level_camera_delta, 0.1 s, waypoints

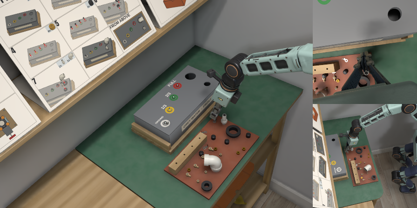R 124 1036 933, -23 96 15, 55 0 84, 0. Base. Camera 1871, -7 71 70, 100 10 0

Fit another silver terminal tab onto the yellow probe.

R498466496500525500500 B500500500
